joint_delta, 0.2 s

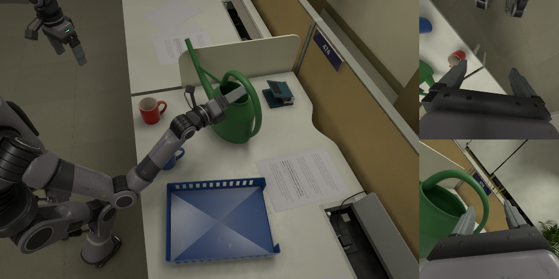R joints 24 32 23 94 -156 37 -62, 579 -584 291, 94 -35 3, -20 -47 86, 64. L joints 122 -3 -92 69 -59 98 -107, 400 -51 338, 0 0 -100, 0 100 0, 94. Torso joints 310. Camera 11 -828 925, 49 29 -82, 53 -85 1

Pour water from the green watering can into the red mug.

R538510471430510464486500
